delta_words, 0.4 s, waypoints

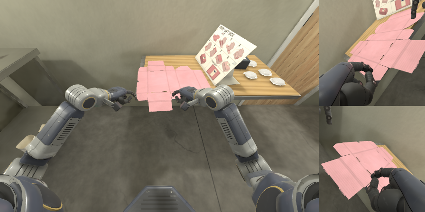R 112 448 409, -9 98 20, -41 -22 88, 0, tips 33 78 94, 29 110 121, 6 41 64, -10 38 58, -22 37 54. L -170 447 407, 9 98 20, -41 21 -89, 0, tips 33 -78 94, 29 -110 122, 5 -40 64, -10 -38 59, -22 -38 55. Base. Head 0 49. Camera 1314, 0 75 66, 100 0 0

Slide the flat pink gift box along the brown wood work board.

R left 1 down 2 away 4 tipaway 0t500500500i500500500m500500500r500500500l500500500 L left 1 down 2 away 4 tipaway 0t500500500i500500500m500501500r500500500l500500500 B573503502
